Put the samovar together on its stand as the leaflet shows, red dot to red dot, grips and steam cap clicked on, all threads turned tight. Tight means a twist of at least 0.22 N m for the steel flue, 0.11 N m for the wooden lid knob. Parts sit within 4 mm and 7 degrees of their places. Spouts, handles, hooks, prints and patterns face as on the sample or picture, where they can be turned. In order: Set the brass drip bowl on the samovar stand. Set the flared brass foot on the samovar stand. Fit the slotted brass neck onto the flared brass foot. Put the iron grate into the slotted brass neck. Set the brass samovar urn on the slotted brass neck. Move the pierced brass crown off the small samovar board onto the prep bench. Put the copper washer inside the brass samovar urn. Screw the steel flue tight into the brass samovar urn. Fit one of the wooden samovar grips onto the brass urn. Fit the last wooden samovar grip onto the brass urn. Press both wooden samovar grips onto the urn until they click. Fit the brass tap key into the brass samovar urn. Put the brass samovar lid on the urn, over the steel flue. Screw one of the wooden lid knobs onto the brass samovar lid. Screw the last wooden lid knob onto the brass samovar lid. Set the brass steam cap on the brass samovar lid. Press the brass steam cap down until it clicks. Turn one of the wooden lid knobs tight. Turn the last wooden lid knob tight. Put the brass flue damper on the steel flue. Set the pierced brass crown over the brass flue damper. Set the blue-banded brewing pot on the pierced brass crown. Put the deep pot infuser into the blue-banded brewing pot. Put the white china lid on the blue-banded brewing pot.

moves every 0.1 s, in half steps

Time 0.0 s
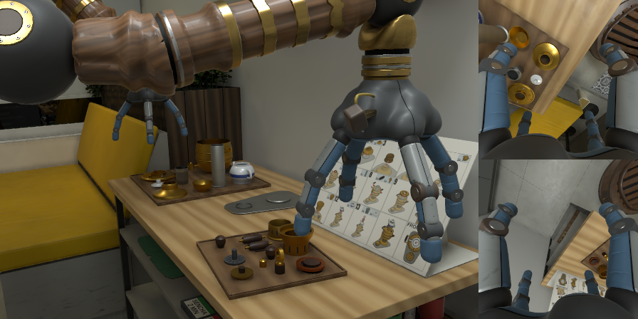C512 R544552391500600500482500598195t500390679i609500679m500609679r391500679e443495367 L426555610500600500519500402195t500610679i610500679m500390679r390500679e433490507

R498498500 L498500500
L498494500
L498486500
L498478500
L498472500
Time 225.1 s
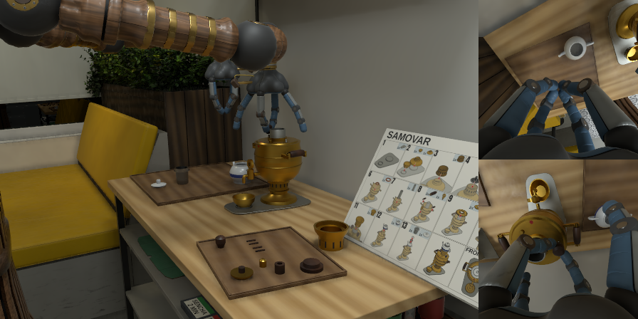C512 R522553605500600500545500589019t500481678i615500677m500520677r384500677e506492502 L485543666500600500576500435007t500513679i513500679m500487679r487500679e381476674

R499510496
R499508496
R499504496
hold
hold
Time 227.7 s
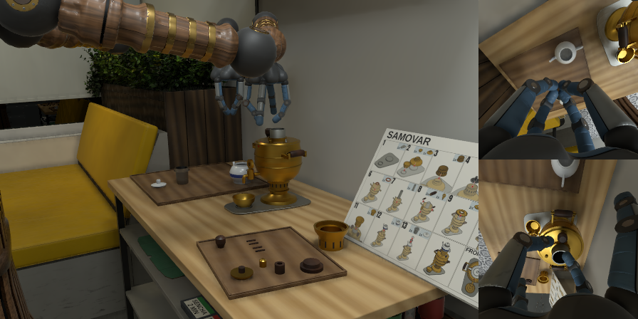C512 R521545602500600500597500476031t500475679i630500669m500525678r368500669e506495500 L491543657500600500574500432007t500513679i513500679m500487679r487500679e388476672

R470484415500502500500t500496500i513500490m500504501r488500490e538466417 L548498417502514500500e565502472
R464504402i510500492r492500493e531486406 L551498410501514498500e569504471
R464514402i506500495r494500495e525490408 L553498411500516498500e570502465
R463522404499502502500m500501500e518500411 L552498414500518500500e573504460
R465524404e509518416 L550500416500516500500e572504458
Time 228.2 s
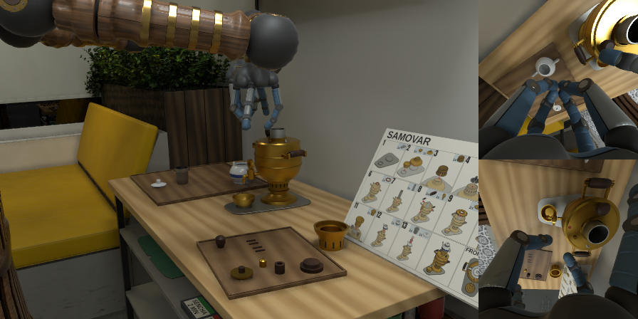C512 R511547575502600501597499474039t500471679i645500658m500529679r354500658e514491474 L507543631500600500561500421007t500513679i513500679m500487679r487500679e405476664

R465524404499502502500i501500499e501530418 L550500416500514498500e570502459
R465522405499502502500e499524416 L550498416500514498500e569502455
R463524406499502502500e502494413 L544498424500512500500e563504454
R465524404499504502500e500486412 L538502434500510500500e551504457
R465524404e490508414 L531506448500508498500e543506463
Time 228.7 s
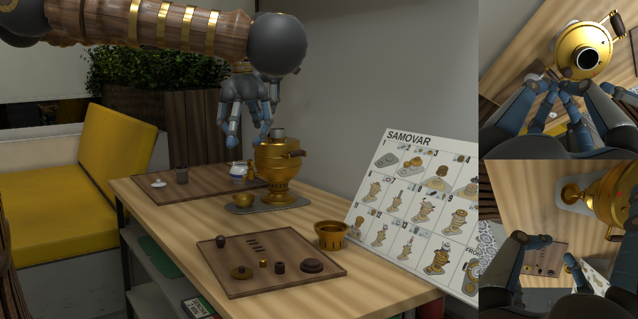C512 R502553549501600501596499472039t500471679i646500657m500530679r354500657e514493448 L520544610500600500552500414007t500513679i513500679m500487679r487500679e422476652

R463524406499502502500e482524416 L523510460500506498500e534510469
R463524406e478524415 L512514474e522512480
R464524408499502502500e474522416 L503516487
R464528410e470522417 L499508496
R465536412498502500500e464524418
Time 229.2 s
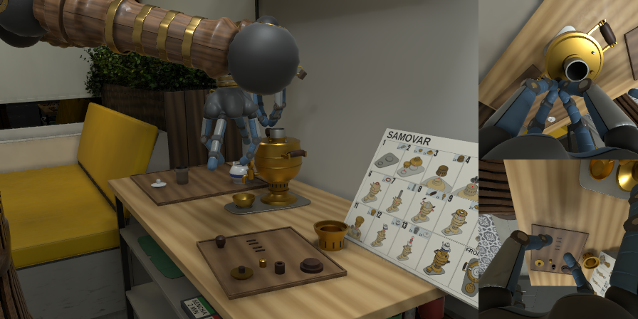C512 R493560526501600501596500471039t500471679i646500657m500530679r354500657e506499422 L523548605500600500550500414007t500513679i513500679m500487679r487500679e427477648

R466548418498504500500e459530421
R470558425e456528428
R475570438e457532440 L498500500
R480578449498502500500e460534452
R485578464e467532467
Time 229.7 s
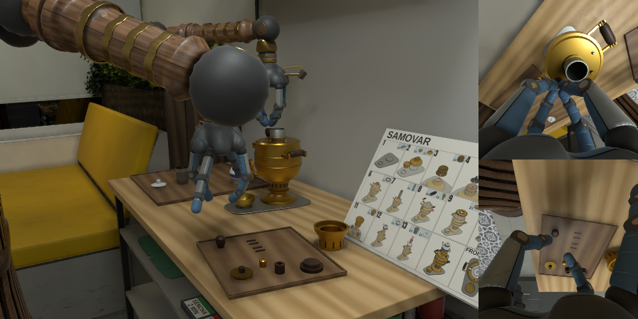C512 R485580505500600500595500468039t500471679i646500657m500530679r354500657e494508402 L523548605500600500550500414007t500513679i513500679m500487679r487500679e427477648

R489572478
R493564489
R495552495e477542497
R498538499e480538501
R498526500e490522502
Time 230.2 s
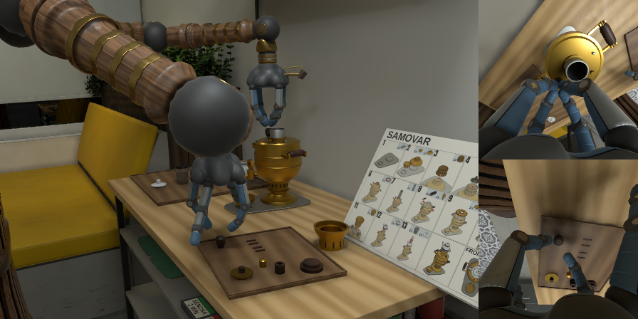C512 R485595503500600500595500468039t500471679i646500657m500530679r354500657e487517399 L523547605500600500550500414007t500513679i513500679m500487679r487500679e427477648

R498514499e499506502
hold
hold
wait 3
R497498503
R497498505 L497498503
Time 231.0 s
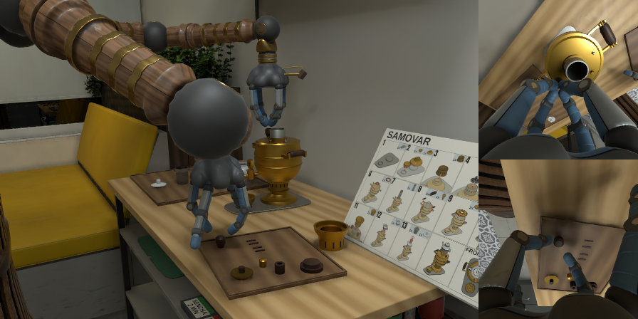C512 R484597503500600500595500468039t500471679i646500657m500530679r354500657e486518399 L523548605500600500550500414007t500513679i513500679m500487679r487500679e427477648

R497498505
hold
hold
hold
L496504501
L498512500
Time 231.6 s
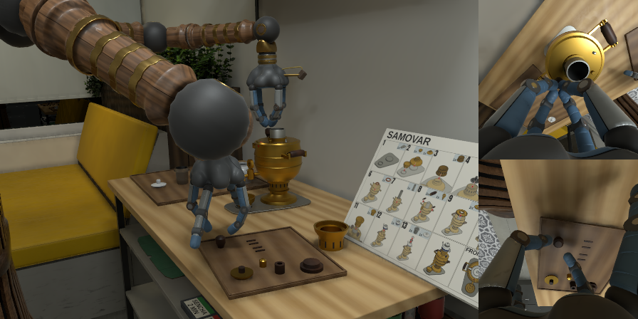C512 R484597503500600500595500468039t500471679i646500657m500530679r354500657e487518400 L523548606500600500550500414007t500513679i513500679m500487679r487500679e427478648

L498514500
L498510500500506500500
L496504501500540500500
L496504501500576500500e501500498
L499504502500592500500
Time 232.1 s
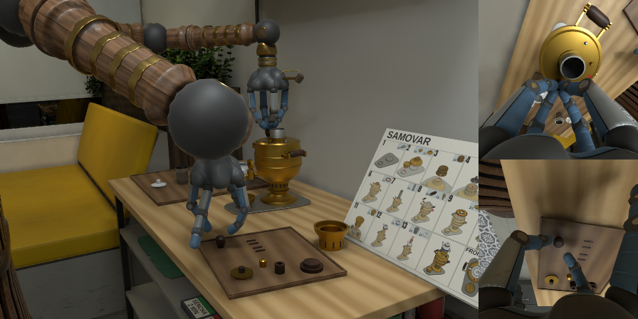C512 R484597503500600500595500468039t500471679i646500657m500530679r354500657e487518400 L523550605500600500514500401007t500514679i514500679m500487679r487501679e427479648

L499504502500596500500e501496498
L496504501500596498500t500499500
L496504501500596498500i499500499e500498500
L499504502500596500500r501498500
L499504502500596500500i498501499e507498494
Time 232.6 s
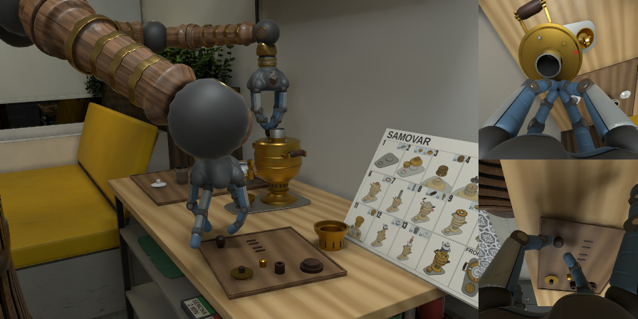C512 R484597503500600500595500468039t500471679i646500657m500530679r354500657e487518400 L523550605500600500430500429007t500513679i514500679m500487679r487501679e427477648

L496504501500596500500
L496504501500596500500
L496504501500596500500i497501499e503498497
L496504501500596500500
L496504501500596500500r502498499e507502494
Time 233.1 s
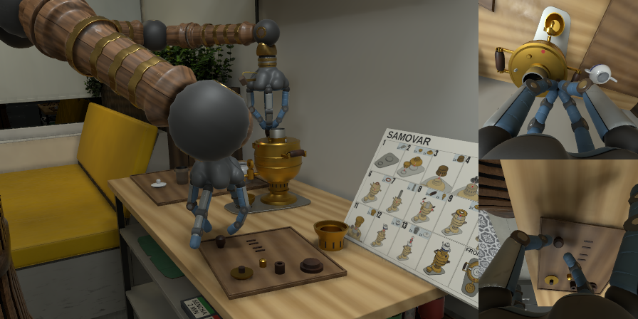C512 R484597503500600500595500468039t500471679i646500657m500530679r354500657e487519400 L523550605500600500400500503007t500513679i514499679m500487679r487500679e427476648

L499504502500596500500
L497504503500596500500i496502499e507500494
L496504501500594500500
L498504500500594500500t500499500r502499499e507498494
L499504502500596500500i496502498
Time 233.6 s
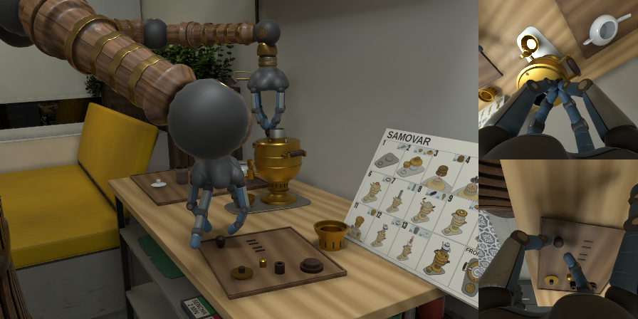C512 R484597503500600500595500468039t500471679i646500657m500530679r354500657e486518400 L523550605500600500449500586006t500513679i513499680m500487679r487499679e427475648

L497504503501596498500e505502497
L497504503500596498500
L497504503500596500500r503500498e501498498
L497504503500596500500
L498504500500596498500t500500499e503500497
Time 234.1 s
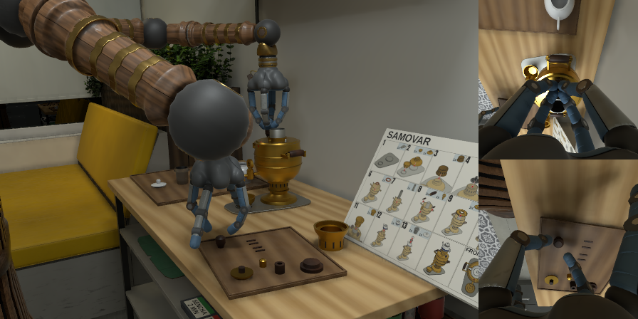C512 R484597503500600500595500468039t500471679i646500657m500530679r354500657e487519400 L523550606500600500529500596006t500512679i513499679m500487679r486499679e427474648

L496504501500596498500i496503497
L496504501502596500500
L496504501500596500500r504500498e501500498
L496504501500596500500
L497504503500594500500
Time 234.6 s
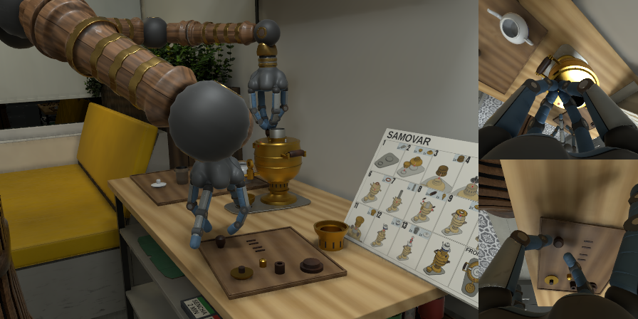C512 R484597503500600500595500468039t500471679i646500657m500530679r354500657e487519400 L523550605500600500596500527007t500513678i513500679m500487679r486500679e427474648

L496504501500594500500t500498499i495501497m500504498r505500497e501500498
L496504501500586498500t500496498i492500496m500508496r508500496
L497504503500552498500m500507496
L499504502500518500500t500496498i493500496
L498504500
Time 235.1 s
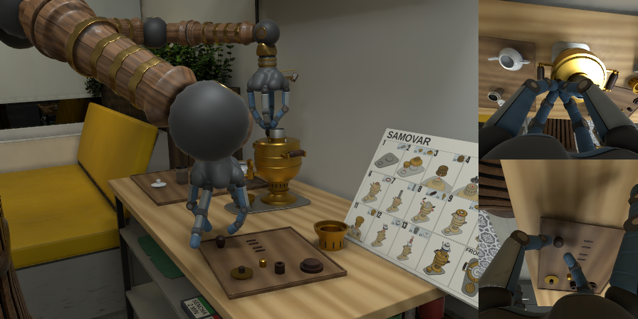C512 R484596503500600500595500468039t500471679i646500657m500530679r354500657e487519400 L523550605500600500597500477004t500512678i513500678m500488678r486501679e427474648

hold
L496502501500490500500
L497494503500456500500t500499499i495500498m500504498r505499497
L499488502500422500500t500501501i501500501m500497501r499500500e501496498
L498488500500408500500t500499499i497500498m500502499r504500498e501494498
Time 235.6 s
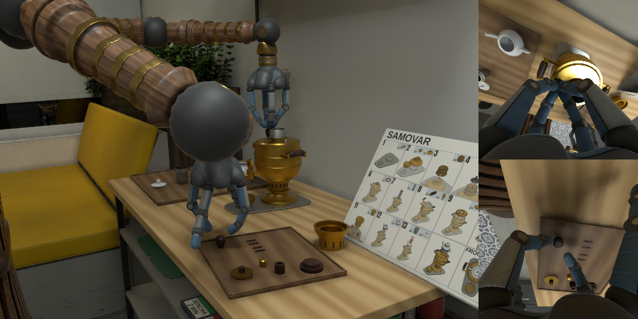C512 R485597503500600500595500468039t500471679i646500657m500530679r354500657e487519400 L523549606500600500600500509004t500512678i513500678m500488678r487500678e427473648

L496492499500406500500t500501501i500500501m500498502r500500501e503500495
L496496499500406500500m500500501e501502498
L496498501500406500500
L496502501500406500500
L498496500500404500500i499500499e507500494
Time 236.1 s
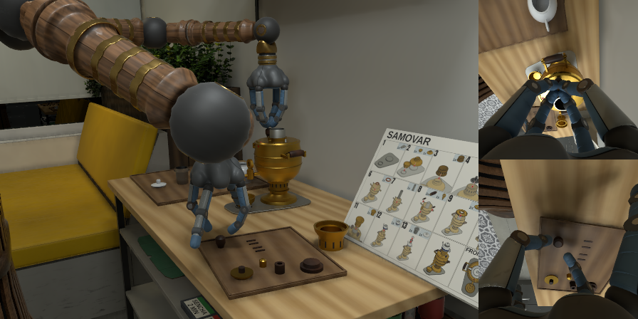C512 R484596503500600500595500468039t500471679i646500657m500530679r354500657e487519400 L523549606500600500546500589007t500513679i513500680m500487679r486500680e427474648

L498500500500406500500r501500499
L498498500500406500500
L496498501500406500500e507506494
L496498501500406500500
L496500501500406500500e507502494
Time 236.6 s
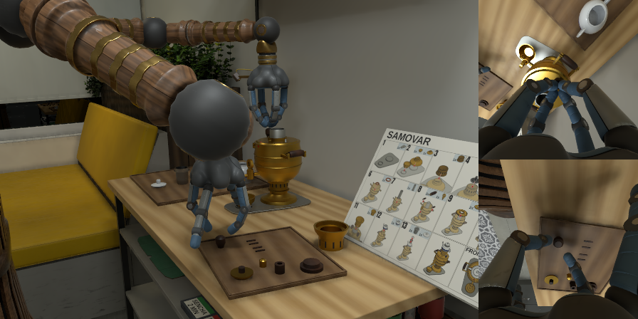C512 R484597503500600500595500468039t500471679i646500657m500530679r354500657e487519400 L523549606500600500457500590007t500513679i513500679m500487679r487500679e427474648

L496500501500406500500
L498498500500406500500e507500494
L498500499500406500500
L498496499500406500500e505506495
L496498501500406500500e501500498
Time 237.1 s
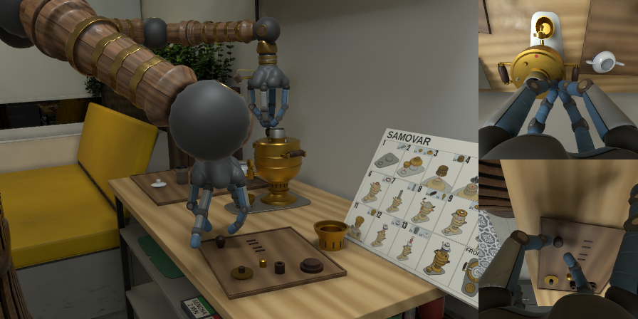C512 R485596503500600500595500468039t500471679i646500657m500530679r354500657e487519400 L523548605500600500402500522007t500513679i513500679m500487679r487500679e427474648

L496500501500406500500
L496498501500406500500
L498496500500406498500e503500497
L496500501500406498500
L496498501500406500500
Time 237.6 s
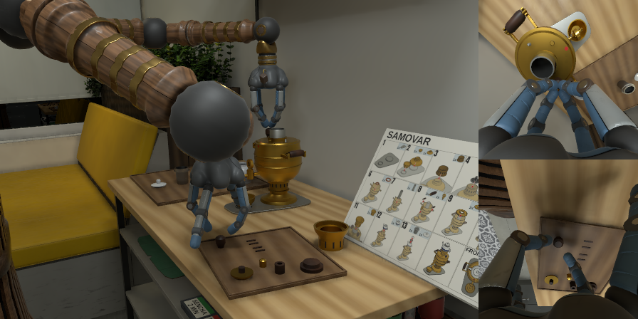C512 R484597503500600500595500468039t500471679i646500657m500530679r354500657e487519400 L523549606500600500423500436007t500513679i513500679m500487679r487500679e427474648

L496498501498406500500e507508494
L498498500500406500500
L498498500500406500500e501500498
L496500501500406498500
L496496501500406500500
